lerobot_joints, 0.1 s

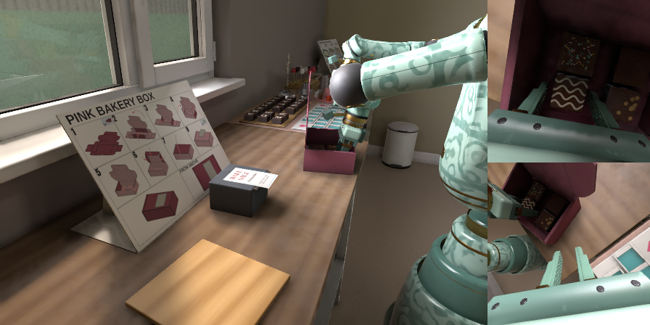R joints 60 63 -53 101 124 -93 -6, 480 -288 145, 6 46 -89, 90 -40 -15, 24. L joints 80 -1 -104 89 89 -99 143, 424 -54 19, 24 8 -97, 29 -96 0, 70. Torso joints 318. Base. Camera 243 940 425, 42 -82 -39, -89 -46 0
{"right_j1.pos": 60.4, "right_j2.pos": 63.1, "right_j3.pos": -53.5, "right_j4.pos": 100.6, "right_j5.pos": 124.2, "right_j6.pos": -93.1, "right_j7.pos": -5.9, "right_grip.pos": 22, "left_j1.pos": 80.4, "left_j2.pos": -0.7, "left_j3.pos": -104.3, "left_j4.pos": 89.0, "left_j5.pos": 88.6, "left_j6.pos": -98.7, "left_j7.pos": 143.4, "left_grip.pos": 64, "t1.pos": 318.1, "forward.pos": 0.0, "left.pos": 0.0, "turn_left.pos": 0.0}

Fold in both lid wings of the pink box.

{"right_j1.pos": 60.4, "right_j2.pos": 63.1, "right_j3.pos": -53.5, "right_j4.pos": 100.6, "right_j5.pos": 124.2, "right_j6.pos": -93.1, "right_j7.pos": -5.9, "right_grip.pos": 22, "left_j1.pos": 80.7, "left_j2.pos": -0.7, "left_j3.pos": -104.1, "left_j4.pos": 89.1, "left_j5.pos": 88.9, "left_j6.pos": -98.9, "left_j7.pos": 143.5, "left_grip.pos": 64, "t1.pos": 318.1, "forward.pos": 0.1, "left.pos": 0.2, "turn_left.pos": 0.0}
